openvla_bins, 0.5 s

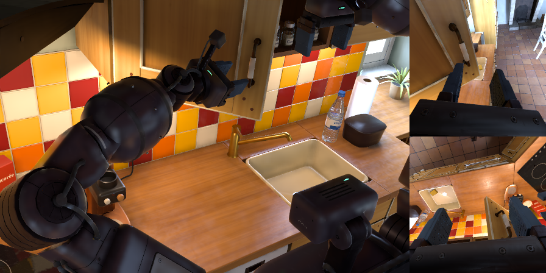R 246 -193 938, -8 83 55, -85 22 -47, 94. L 59 -126 959, 70 -21 69, 58 73 -37, 46. Camera 1154, 8 -83 -55

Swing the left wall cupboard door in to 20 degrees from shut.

128 128 128 128 128 128 255 137 123 153 126 117 55 124
